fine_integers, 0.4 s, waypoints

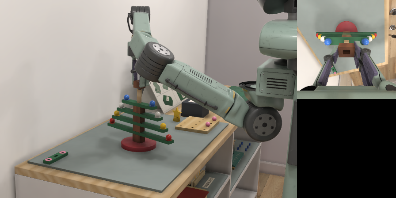R 709 -169 270, 0 0 -100, -95 31 0, 37. Base. Camera 26 1264 585, 40 -89 -24, -91 -41 2
70852,-16909,26999,18450,-25419,-22,3694,0,0,0

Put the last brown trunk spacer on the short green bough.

70849,-16902,26031,18584,-25333,-47,2827,0,-8,0
